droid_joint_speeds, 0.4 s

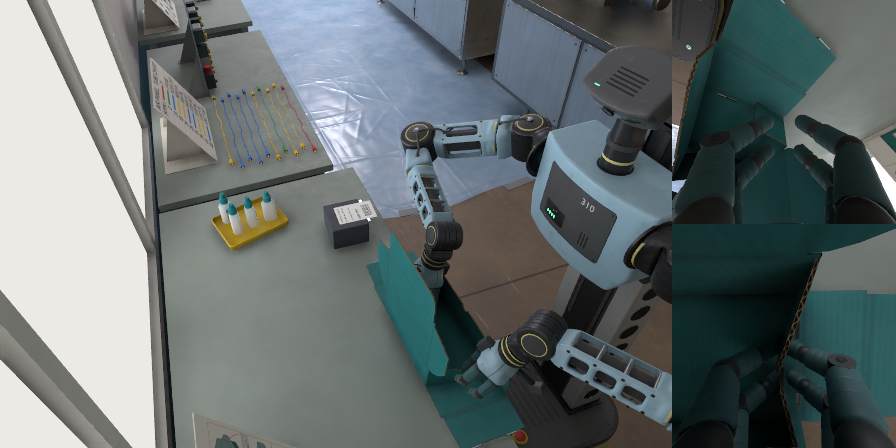R joints 76 41 -97 120 -123 80 -6, 420 -105 801, 27 -1 -96, 0 -100 1, 0, tips 19 -9 129, 19 6 128, -19 9 129, -19 -7 128. L joints 82 71 -88 131 -105 64 96, 436 181 893, 34 -27 -90, 81 58 13, 21, tips 19 19 131, 19 -19 131, -19 -19 131, -19 19 131. Torso joints 636. Base. Camera 805 597 1820, -19 -71 -68, -95 31 -6

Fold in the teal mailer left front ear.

[0.00, 0.00, 0.00, 0.00, 0.00, 0.00, 0.00, 1.00, 0.000, 0.000, 0.000, 0.000, 0.000, 0.000, 0.000, 0.000, 0.000, 0.000, 0.000, 0.000, -0.36, -0.07, -0.19, -0.18, -0.48, -0.54, -0.90, 0.81, 0.000, 0.000, 0.000, 0.000, 0.000, 0.000, 0.000, 0.000, 0.000, 0.000, 0.000, 0.000, 0.000, 0.000, 0.000, 0.000]
